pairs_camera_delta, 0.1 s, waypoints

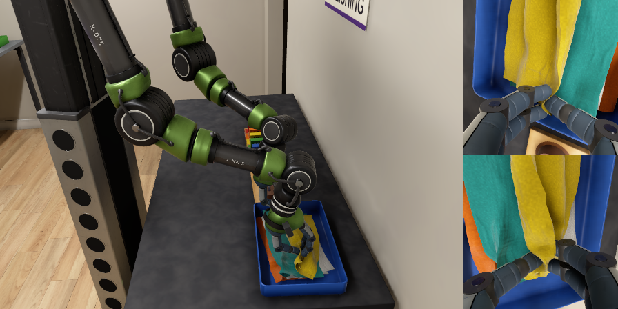R 165 235 934, 39 75 53, 91 -40 -9, 0, tips 0 -5 141, 12 7 144, -12 9 145. L 148 144 1086, 40 80 45, -91 41 9, 0, tips 0 12 142, 12 3 144, -12 1 143. Base. Camera 737, -5 -86 -50

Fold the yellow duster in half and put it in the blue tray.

R: position x=-21 y=+10 z=+5 rotation rx=+0.0 ry=+0.0 rz=+0.1 thumb thumb_x=+0 thumb_y=+17 thumb_z=-9 index index_x=+0 index_y=-16 index_z=-8 middle middle_x=+0 middle_y=-18 middle_z=-9 | L: position x=-23 y=+10 z=+5 rotation rx=+0.0 ry=-0.1 rz=+0.2 thumb thumb_x=+0 thumb_y=-21 thumb_z=-11 index index_x=+0 index_y=+17 index_z=-11 middle middle_x=+0 middle_y=+13 middle_z=-7 | base forward=+0 left=+0 turn_left=+0.0
